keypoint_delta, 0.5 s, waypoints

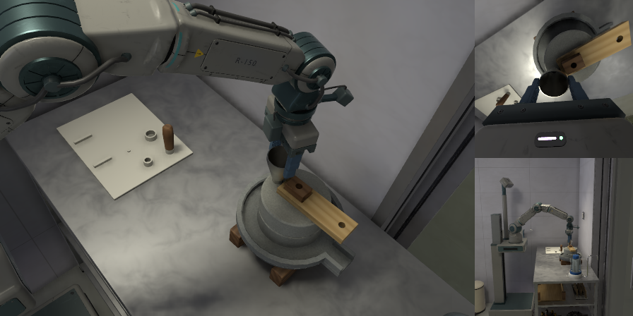R 121 589 495, -1 100 0, 35 1 -94, 56. Base. Camera 807, 5 77 64, 100 -6 0

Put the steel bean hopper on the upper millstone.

R500513500504501491497501510 B500500500
